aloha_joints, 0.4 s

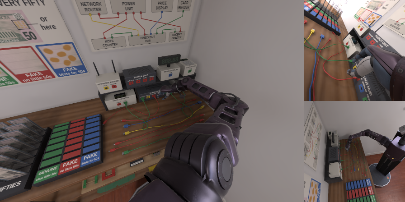R joints -43 68 39 79 128 -52 -74, 368 -517 136, 30 13 -95, 85 41 32, 13, tips 13 21 105, 13 58 105, 5 36 62, -9 34 55, -18 33 50. Torso joints 699. Base. Head -52 45. Camera 99 -70 622, 44 -56 -71, -79 -61 0
[-0.751, 1.181, 0.688, 1.379, 2.235, -0.910, -1.286, 0.17, 0.013, 0.021, 0.105, 0.013, 0.058, 0.105, 0.005, 0.036, 0.062, -0.009, 0.034, 0.055, -0.018, 0.033, 0.050, 0.699, 0.000, 0.000, 0.000, -0.909, 0.784]

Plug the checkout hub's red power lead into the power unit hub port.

[-0.751, 1.180, 0.690, 1.378, 2.235, -0.912, -1.287, 0.17, 0.013, 0.021, 0.105, 0.012, 0.057, 0.105, 0.005, 0.036, 0.062, -0.009, 0.034, 0.055, -0.018, 0.033, 0.050, 0.699, 0.070, 0.087, 0.051, -0.906, 0.784]
